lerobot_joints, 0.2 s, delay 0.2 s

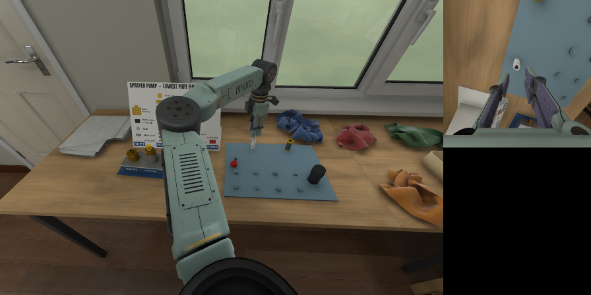R joints -37 104 94 70 76 91 29, 848 13 853, -1 0 -100, -88 -47 1, 30. Torso joints 586. Base. Camera 236 18 1319, 70 16 -69, 22 -98 0
{"j1.pos": -36.6, "j2.pos": 103.6, "j3.pos": 94.2, "j4.pos": 69.9, "j5.pos": 75.5, "j6.pos": 91.0, "j7.pos": 28.8, "grip.pos": 25, "t1.pos": 585.7, "forward.pos": 0.0, "left.pos": 0.0, "turn_left.pos": 0.0}

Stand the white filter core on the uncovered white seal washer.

{"j1.pos": -35.5, "j2.pos": 102.4, "j3.pos": 95.1, "j4.pos": 69.7, "j5.pos": 76.6, "j6.pos": 89.4, "j7.pos": 28.2, "grip.pos": 25, "t1.pos": 585.7, "forward.pos": 0.0, "left.pos": 0.0, "turn_left.pos": 0.0}
